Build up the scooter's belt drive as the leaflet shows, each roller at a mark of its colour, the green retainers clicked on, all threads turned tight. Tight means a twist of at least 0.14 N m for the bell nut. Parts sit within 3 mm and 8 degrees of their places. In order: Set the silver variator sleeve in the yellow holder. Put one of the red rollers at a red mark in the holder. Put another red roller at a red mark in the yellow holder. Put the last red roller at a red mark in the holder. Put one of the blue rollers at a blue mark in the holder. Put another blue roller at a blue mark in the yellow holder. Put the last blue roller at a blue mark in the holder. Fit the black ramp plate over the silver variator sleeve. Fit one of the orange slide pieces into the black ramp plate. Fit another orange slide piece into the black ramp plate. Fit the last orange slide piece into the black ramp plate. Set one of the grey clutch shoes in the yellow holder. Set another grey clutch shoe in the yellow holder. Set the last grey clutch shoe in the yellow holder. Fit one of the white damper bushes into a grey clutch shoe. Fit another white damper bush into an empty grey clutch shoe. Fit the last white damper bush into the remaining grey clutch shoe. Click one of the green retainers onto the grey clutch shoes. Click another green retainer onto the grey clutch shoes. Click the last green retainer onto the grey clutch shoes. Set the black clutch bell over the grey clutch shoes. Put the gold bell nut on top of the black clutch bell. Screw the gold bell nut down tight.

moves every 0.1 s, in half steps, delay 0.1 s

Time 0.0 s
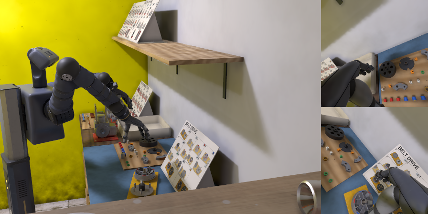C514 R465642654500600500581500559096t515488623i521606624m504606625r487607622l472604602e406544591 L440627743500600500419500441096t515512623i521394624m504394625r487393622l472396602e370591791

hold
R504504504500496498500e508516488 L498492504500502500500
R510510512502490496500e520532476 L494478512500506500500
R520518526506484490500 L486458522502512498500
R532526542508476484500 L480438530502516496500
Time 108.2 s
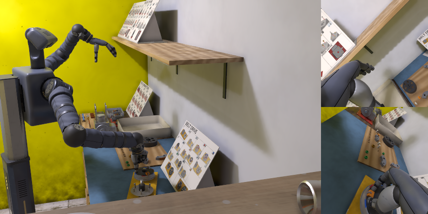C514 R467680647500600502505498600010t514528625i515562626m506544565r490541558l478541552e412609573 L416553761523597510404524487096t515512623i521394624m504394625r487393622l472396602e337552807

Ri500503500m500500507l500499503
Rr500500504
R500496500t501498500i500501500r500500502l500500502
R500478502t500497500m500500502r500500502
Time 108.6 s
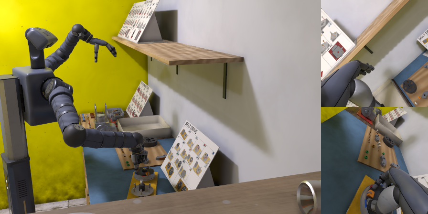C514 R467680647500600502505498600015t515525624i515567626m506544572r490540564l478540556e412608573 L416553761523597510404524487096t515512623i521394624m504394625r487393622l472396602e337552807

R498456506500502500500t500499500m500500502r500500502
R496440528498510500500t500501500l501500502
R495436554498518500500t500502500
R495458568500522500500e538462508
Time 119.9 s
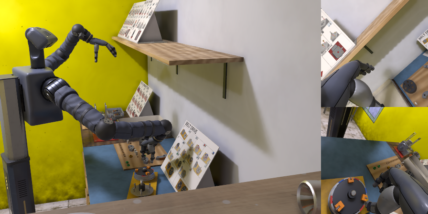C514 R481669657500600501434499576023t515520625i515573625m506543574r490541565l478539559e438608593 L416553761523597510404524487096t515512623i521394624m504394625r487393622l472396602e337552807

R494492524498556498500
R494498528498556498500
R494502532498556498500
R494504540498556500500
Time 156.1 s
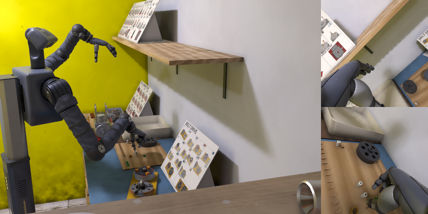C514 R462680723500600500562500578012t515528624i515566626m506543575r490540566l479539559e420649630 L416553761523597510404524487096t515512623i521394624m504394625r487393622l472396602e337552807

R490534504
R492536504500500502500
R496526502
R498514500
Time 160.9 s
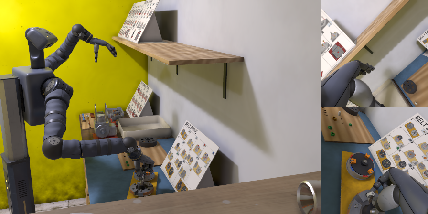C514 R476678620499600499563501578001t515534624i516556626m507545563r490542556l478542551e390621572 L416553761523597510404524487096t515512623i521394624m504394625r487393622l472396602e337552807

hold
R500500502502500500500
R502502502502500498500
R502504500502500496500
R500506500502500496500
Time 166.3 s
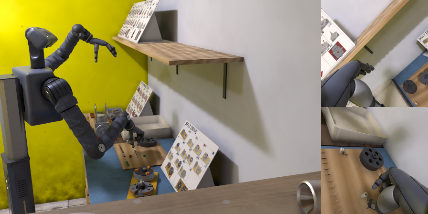C514 R459680731501600500562500578012t515527624i515566625m507543574r490540566l479540559e417651639 L416553761523597510404524487096t515512623i521394624m504394625r487393622l472396602e337552807

R492534504500500502500
R496526502
R498516500
hold
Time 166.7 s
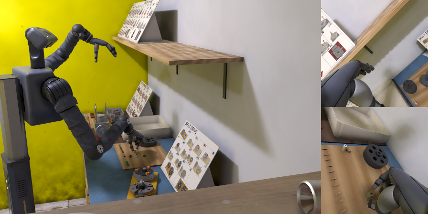C514 R458687732499600500562500578012t515527624i515566625m507543574r490540566l479540559e416652639 L416553761523597510404524487096t515512623i521394624m504394625r487393622l472396602e337552807

hold
Rt500504500i500496500
Rt500505500i500495500
Rt500505500i500495500
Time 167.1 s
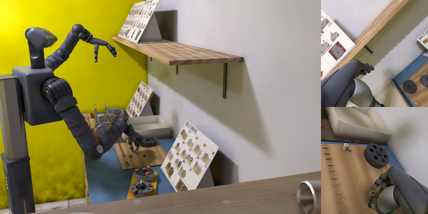C514 R458687732500600500562500578008t515530624i515564625m507543574r490540566l479540559e415652638 L416553761523597510404524487096t515512623i521394624m504394625r487393622l472396602e337552807

Rt500504500i500495500
Rt500504500i500495500
Rt500504500i501495500
Rt500504500i501494500
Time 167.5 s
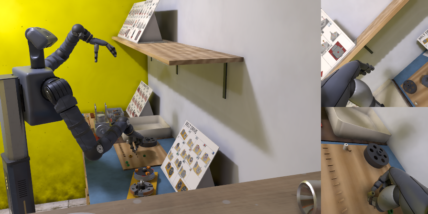C514 R458687732500600500562500578002t515534625i516559626m507543574r490540566l479540559e416652639 L416553761523597510404524487096t515512623i521394624m504394625r487393622l472396602e337552807

Rt501503499i501496499
Rt501508497i501492496m500500498r500500498l500500498
Rt501510496i501490495m500500497r500500497
Ri501491497m500500497l501500497
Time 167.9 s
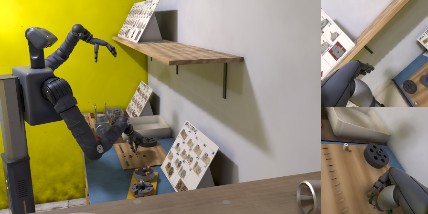C514 R458687732500600500562500578000t515535624i516557625m507543572r490540564l478540558e416652639 L416553761523597510404524487096t515512623i521394624m504394625r487393622l472396602e337552807

Rt501511497i502490497m500500497r500500497
Rt501510497m500500497r500500497l501501498
Rm500500497l500500498
Rm500500497r500500497l500500498
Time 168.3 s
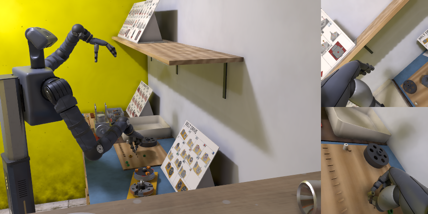C514 R458687732500600500562500578000t515535624i517557625m507543569r490540561l479540555e416652638 L416553761523597510404524487096t515512623i521394624m504394625r487393622l472396602e337552807

R500496500
R500478498m500500497r500501497l500501498
R502458494
R506440472m500500497l500501498
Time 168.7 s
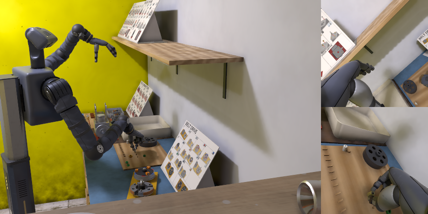C514 R458682732500600500562500578000t515535624i517557625m507544565r490541558l479541553e417652638 L416553761523597510404524487096t515512623i521394624m504394625r487393622l472396602e337552807

R510430448m500501498r499501499
R515438424
R519454406498500502500
R519470396498500504500t502510497m500501499r500501499l500501499
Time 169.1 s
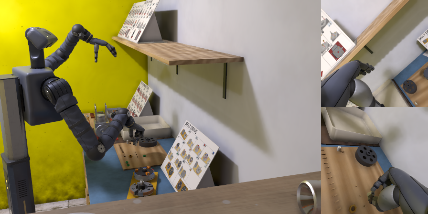C514 R461669716500600500563500578001t515535624i517557625m507544564r490542557l478541552e420648626 L416553761523597510404524487096t515512623i521394624m504394625r487393622l472396602e337552807

R519480392
R521486392
R521490392500500502500
R519494392498500504500
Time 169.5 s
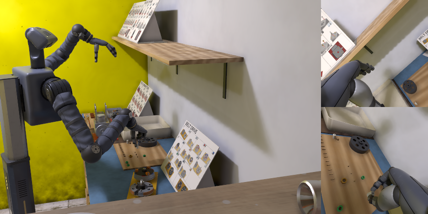C514 R466666692498600500563501578001t515535624i517557625m507545563r490542556l478542551e418640604 L416553761523597510404524487096t515512623i521394624m504394625r487393622l472396602e337552807

R519496392e473454412
R517496392500500502500e465452418
R515494390500500502500e459450424
R513494390500500502500e453454434
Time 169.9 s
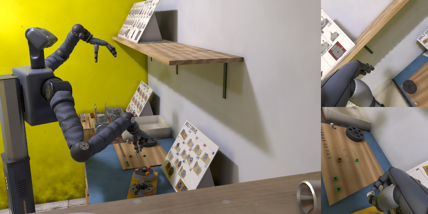C514 R470665668496600500562503578001t515535624i517557625m507545563r490542556l478542551e411629585 L416553761523597510404524487096t515512623i521394624m504394625r487393622l472396602e337552807

R511496390e447464446
R507496390500500502500e442476459
R503496390e440484469
R497496390e436490475
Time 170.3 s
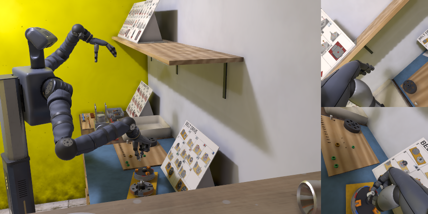C514 R471664644495600500562503578001t515535624i517557625m507545563r490542556l478542551e398624576 L416553761523597510404524487096t515512623i521394624m504394625r487393622l472396602e337552807

R491498388500500498500
R485500390
R481502392500500498500
R477510394500500496500
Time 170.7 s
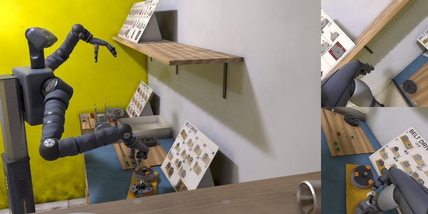C514 R469663620497600501562501578001t515535624i517557625m507545563r490542556l478542551e383623572 L416553761523597510404524487096t515512623i521394624m504394625r487393622l472396602e337552807

R475520398
R477532412500500498500
R481542432500500496500
R488546460
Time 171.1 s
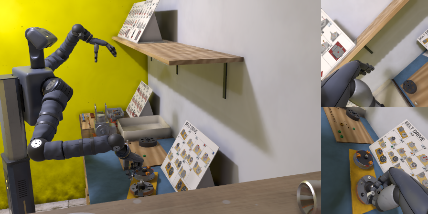C514 R464670600500600502563499578001t515535624i517557625m507545563r490542556l478542551e373624573 L416553760523597510404524487096t515512623i521394624m504394625r487393622l472396602e337552807

R496540484
R500526496
R500514500
R500508500
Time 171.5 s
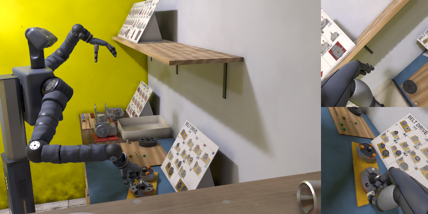C514 R463676598500600502562499578001t515535624i517557625m507545563r490542556l478542551e372626575 L416553761523597510404524487096t515512623i521394624m504394625r487393622l472396602e337552807

R500506500
hold
hold
hold
R500510502
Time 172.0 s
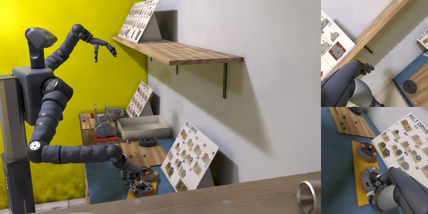C514 R463677598500600502562499578001t515535624i517557625m507545563r490542556l478542551e372626575 L416553761523597510404524487096t515512623i521394624m504394625r487393622l472396602e337552807

R502520502
R504520502498500500500
R504512504
R506506506
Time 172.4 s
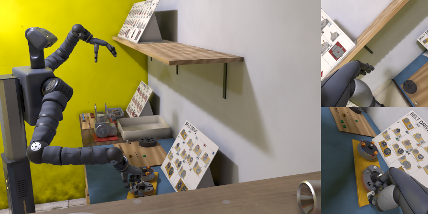C514 R464681599500600501562500578001t515535624i517557625m507545563r490542556l478542551e373627576 L416553761523597510404524487096t515512623i521394624m504394625r487393622l472396602e337552807

R506502508
hold
R500496502
R498486498
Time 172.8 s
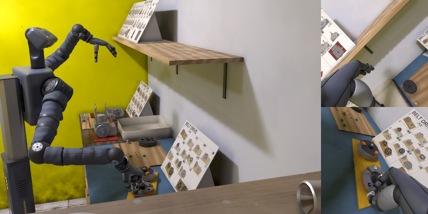C514 R465681600500600501562500578001t515535624i517557625m507545563r490542556l478542551e374628576 L416553761523597510404524487096t515512623i521394624m504394625r487393622l472396602e337552807

R498476500
R502480516
R506492530
R508498532t503510498r500501500
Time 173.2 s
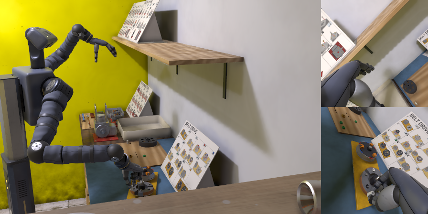C514 R465677602500600501563500578001t515535624i517557625m507545563r490542556l478542551e375627575 L416553761523597510404524487096t515512623i521394624m504394625r487393622l472396602e337552807

R508500524
R504500514502500500500
hold
hold
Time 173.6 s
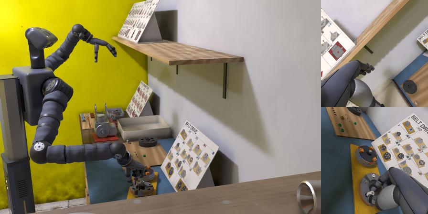C514 R466677606500600501562499578001t517535625i517557625m507545563r490543556l478542551e376628576 L416553761523597510404524487096t515512623i521394624m504394625r487393622l472396602e337552807

hold
R498494492t500510497
R494490482
R490494474
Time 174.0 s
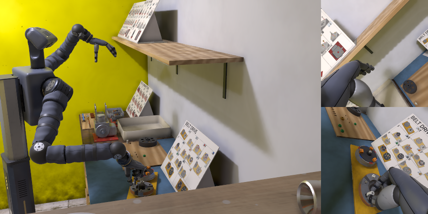C514 R466677605500600501562499578001t517535625i517557625m507545563r490543556l478542551e375627575 L416553761523597510404524487096t515512623i521394624m504394625r487393622l472396602e337552807

R488502468
R490504472
R492502478
R496502490498500500500
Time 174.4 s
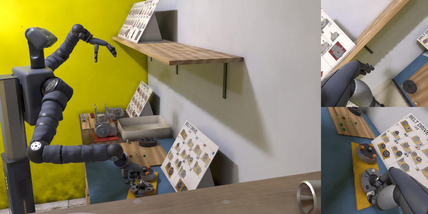C514 R464677599500600502563499578001t517535625i517557625m507545563r490543556l478542551e373626575 L416553760523597510404524487096t515512623i521394624m504394625r487393622l472396602e337552807

hold
R500500500
hold
hold
R502508502498500500500
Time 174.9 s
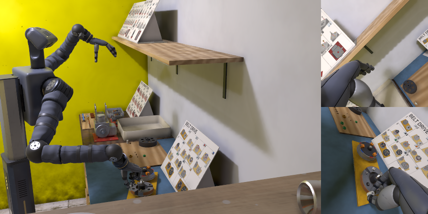C514 R463677598500600501563500578001t517535625i517557625m507545563r490543556l478542551e373626575 L416553761523597510404524487096t515512623i521394624m504394625r487393622l472396602e337552807

R504516502494500500500
R504518502
R504516504
R506512506
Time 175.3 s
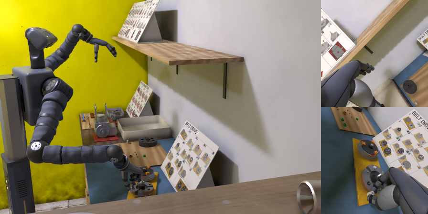C514 R464680598500600498563502578001t517535625i517557625m507545563r490543556l478542551e374627575 L416553761523597510404524487096t515512623i521394624m504394625r487393622l472396602e337552807

R506504508
hold
R502496502
R500486500
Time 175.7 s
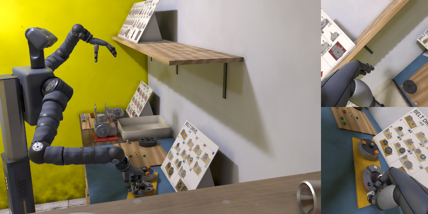C514 R465681599500600498563502578001t517535625i517557625m507545563r490543556l478542551e374627575 L416553761523597510404524487096t515512623i521394624m504394625r487393622l472396602e337552807

R498476500t499507497i500493498
R502480514m500499501l501499501
R506492530r500500501
R508498532
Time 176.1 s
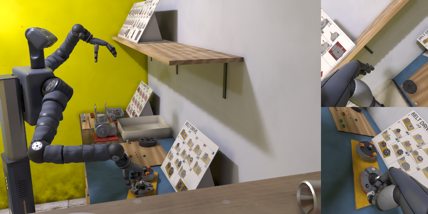C514 R466677602500600498562502578001t515535624i516558626m507545563r490543556l478542551e375627575 L416553760523597510404524487096t515512623i521394624m504394625r487393622l472396602e337552807

R506500524
R504500514
Rt501507498i501491497
hold
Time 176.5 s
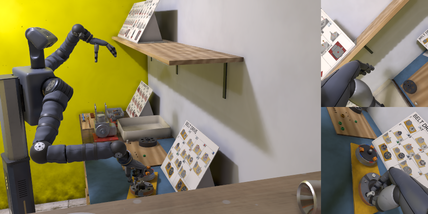C514 R467677606500600498562502578001t515535624i516558626m507544564r490543557l479541552e376627575 L416553761523597510404524487096t515512623i521394624m504394625r487393622l472396602e337552807

Rt501508498
Rr500500499
R498500500502500500500m500501499
R498502500504500500500t501509498l500501499
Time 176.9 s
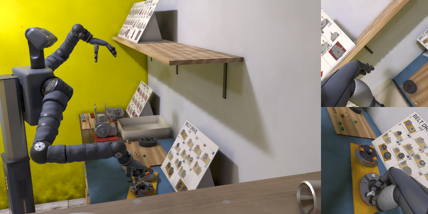C514 R467677606500600498562502578001t515535624i516558626m507544564r490543557l479541552e376627575 L416553761523597510404524487096t515512623i521394624m504394625r487393622l472396602e337552807

R498502500506500498500i501490497
R498502500506500498500t501509497
Ri502490497
R500502500504500500500
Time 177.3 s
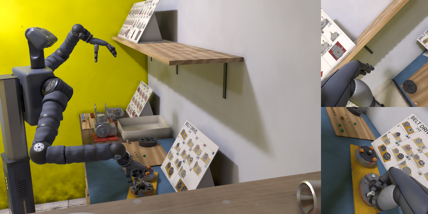C514 R466678606501600502563498578001t515535624i516558626m507545563r490543556l478542551e375628576 L416553761523597510404524487096t515512623i521394624m504394625r487393622l472396602e337552807

R500504500504500500500t501510497
R498506498i501489496
R498508500502500500500
R500510500
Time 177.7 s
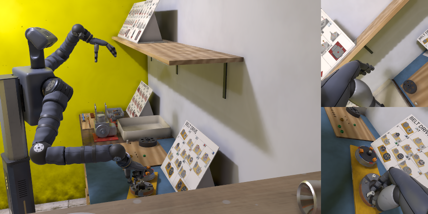C514 R466679606501600504563496578001t515535624i516557626m507545563r490543556l478542551e375629577 L416553761523597510404524487096t515512623i521394624m504394625r487393622l472396602e337552807

R500514500
R500520500
hold
hold
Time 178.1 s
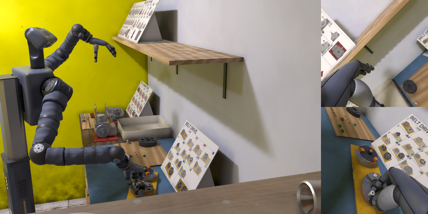C514 R466682606501600505563496578001t515535624i516557625m507545563r490543556l478542551e375630577 L415553761523597510404524487096t515512623i521394624m504394625r487393622l472396602e337552807

hold
R498500500
R498498500
R500488500
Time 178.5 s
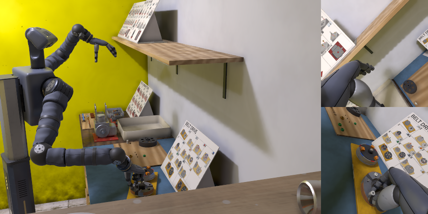C514 R466682606501600505563496578001t515535624i516557625m507545563r490543556l478542551e375630577 L416553761523597510404524487096t515512623i521394624m504394625r487393622l472396602e337552807

R500476500
R500466500
R500458506
R504444528500498500500e508482486
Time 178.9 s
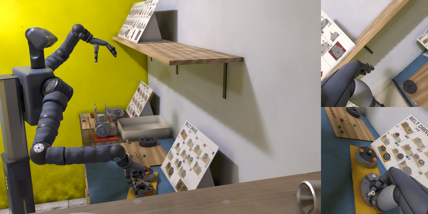C514 R466676606501600505563496578001t515535624i516557625m507545563r490543556l478542551e375628576 L416553760523597510404524487096t515512623i521394624m504394625r487393622l472396602e337552807

R508434552500496500500e520480486
R511452582502494500500e530492494
R511478604504494500500e540504502
R509494614502494500500
